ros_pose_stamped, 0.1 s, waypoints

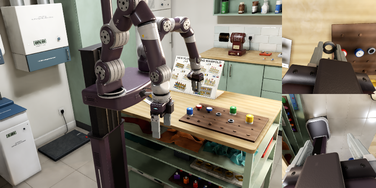R 330 -248 269, 0 0 -100, 0 -100 0, 94. L 224 569 127, 4 8 -100, 93 -38 0, 32. Base. Camera 693 -1024 759, -46 81 -37, 88 48 -6
right_pose: {position: {x: 0.3298, y: -0.2479, z: 0.2686}, orientation: {x: 1.000, y: 0.000, z: -0.001, w: 0.000}}
right_gripper: {position: 0.0940}
left_pose: {position: {x: 0.2239, y: 0.5690, z: 0.1272}, orientation: {x: -0.829, y: -0.557, z: -0.036, w: 0.021}}
left_gripper: {position: 0.0323}
base: {forward: 0.0000, left: 0.0000, turn_left: 0.000}

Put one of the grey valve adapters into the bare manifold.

right_pose: {position: {x: 0.3302, y: -0.2479, z: 0.2686}, orientation: {x: 1.000, y: 0.000, z: -0.001, w: 0.000}}
left_pose: {position: {x: 0.1267, y: 0.5724, z: 0.1740}, orientation: {x: -0.772, y: -0.634, z: -0.029, w: 0.026}}
left_gripper: {position: 0.0224}
base: {forward: 0.0008, left: -0.0002, turn_left: 0.000}
